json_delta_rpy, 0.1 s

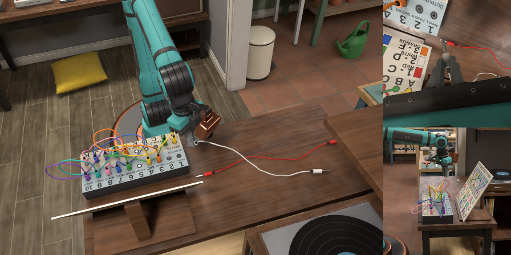R 517 213 964, 12 16 -98, -80 60 0, 12. Camera 1148 280 1726, -67 -7 -74, -5 100 -6

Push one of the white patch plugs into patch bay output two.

{"arm": {"position": {"x": -3.5, "y": -11.9, "z": -0.5}, "rotation": {"roll": 3.0, "pitch": -3.0, "yaw": -3.7}, "grip": 0.00}}
